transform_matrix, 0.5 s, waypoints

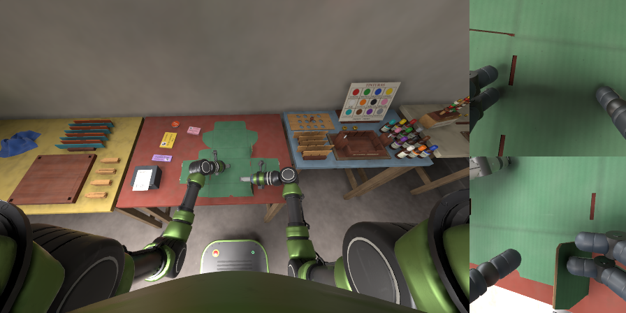R 457 -78 69, 34 42 -84, 15 -91 -40, 42, tips 0 -32 130, 12 31 130, -12 23 129. L 567 89 22, 51 7 -86, 5 -100 -5, 94, tips 0 56 145, 12 -54 146, -12 -54 146. Base. Camera 97 -2 881, 53 -1 -85, -2 -100 0
right matrix: 0.929 0.152 0.338 0.457 -0.006 -0.905 0.425 -0.078 0.371 -0.397 -0.840 0.069; gripper: 0.042; thumb: 0.000 -0.032 0.130; index: 0.012 0.031 0.130; middle: -0.012 0.023 0.129
left matrix: 0.859 0.046 0.510 0.567 0.012 -0.997 0.071 0.089 0.512 -0.055 -0.857 0.022; gripper: 0.094; thumb: 0.000 0.056 0.145; index: 0.012 -0.054 0.146; middle: -0.012 -0.054 0.146
base: 0.000 0.000 0.000

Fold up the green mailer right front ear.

right matrix: 0.927 0.073 0.367 0.461 -0.009 -0.976 0.219 -0.030 0.374 -0.206 -0.904 0.025; gripper: 0.032; thumb: 0.000 -0.025 0.128; index: 0.012 0.026 0.130; middle: -0.012 0.021 0.130
left matrix: 0.866 0.037 0.498 0.565 -0.002 -0.997 0.076 0.090 0.499 -0.067 -0.864 0.009; gripper: 0.099; thumb: 0.000 0.061 0.146; middle: -0.012 -0.055 0.147
